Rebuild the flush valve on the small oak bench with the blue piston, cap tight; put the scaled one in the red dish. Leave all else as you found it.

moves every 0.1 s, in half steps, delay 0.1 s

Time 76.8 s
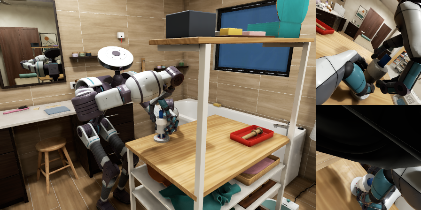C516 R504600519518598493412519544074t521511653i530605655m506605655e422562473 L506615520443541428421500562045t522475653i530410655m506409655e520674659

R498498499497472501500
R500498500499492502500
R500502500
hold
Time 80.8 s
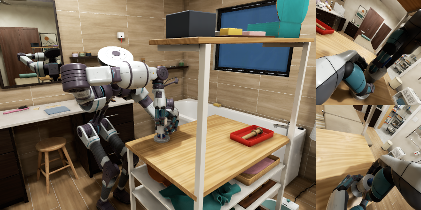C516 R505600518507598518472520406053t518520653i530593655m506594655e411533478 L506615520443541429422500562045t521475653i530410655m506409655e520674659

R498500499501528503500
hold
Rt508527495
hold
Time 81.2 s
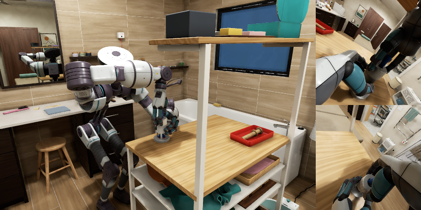C516 R505600518508598517461519410053t517520653i530593655m506594655e413533479 L506615520443541429422500563045t521475653i530410655m506409655e520673659

R498500499500510500500
R498500499500528500500t509527495
R497500501502544501500
R497502501502550501500 Lt504476495i499518495m501510497
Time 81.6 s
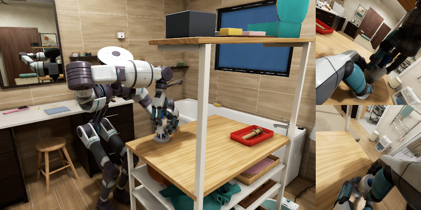C516 R505600518511598515446519418053t516520653i531592655m506595655e415533479 L505614520442541429422500563046t520475653i530410655m506408655e520673659

R497502501502542501500t511527495m500489497e513494506 L503502499
hold
R499500502502508501500
hold
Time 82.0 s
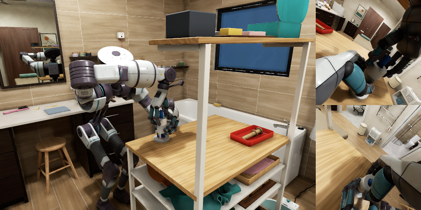C516 R504600518513598513433519428053t519520653i531591655m505594654e417532480 L505615520442541429422500563045t520475653i529411654m507409655e520673659

hold
Rt505516498i498492498m500494499 Lt503486498i500509498m500505499
Rt500501500i500499500m500499500 Lt500499500i500501500m500501500
Rt500499500i500501500m500501500 Lt500501500i500499500m500499500
hold
Rt501500500i500501500m500501500 Lt500499500i500499500m500499500
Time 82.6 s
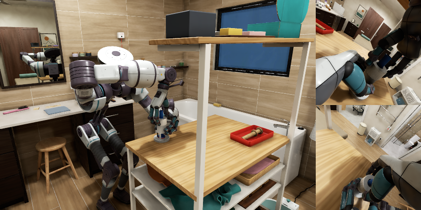C516 R504600518513598514432519429057t518517653i532593655m505595655e417532480 L506615520443541429422500562049t520478653i530409654m507408655e520673659

R500496500i500501500m500502500 Lt500500499i500499500m500498500
R500478500t500497500i500505500m500505500 Lt500503500i500495500m500495500
R500454500498500499500t501494500i499511500m500508500 L503498502t501508500i500490500m500492500
R500432500494494498500t502490500i499513500m500510500 L514490519t501512500i500488500m499490499
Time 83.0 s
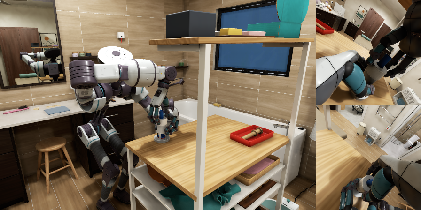C516 R504595518513598513432519429064t519515653i531598655m505600655e416530481 L506615520443541428421500562057t520481653i530404655m507403655e520674659

R498422506488486496500t502490500i499512500m501510500 L527476538t501512500i500488500m499490499
R499422526481472492500t502490500i499510500m501511500e489448524 L544458557505500496500t500511501i500489500m499489500e552458541
R498430549472462488500t501491500i499510500m500511500 L554440566510500492500t500510501i500489500m500489500
R494442576466454482500t500490500i499510500m500511500 L556428570512502489500t500510500i500489500m500489500
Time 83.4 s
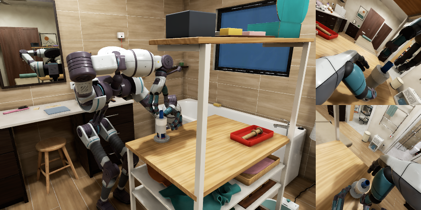C516 R504579522517598503448512416091t521502653i530613655m506613655e414520486 L514606531445544429421500562086t521495653i530389655m506389655e529666667

R491458598466450479500t500489500i500510500m500511500 L551428564514502487500t500510500i500489500m500489500
R489472604468452476500t500490499i500510499m500511499 L538440548511502491500t500511500m500489500
R490482600475458476500t500491499m500510500e507458532 L526458530t500511499i500491500m500489500
R491490576487472484500i500506499e510468528 L514480515503500499500t501508499m500491500
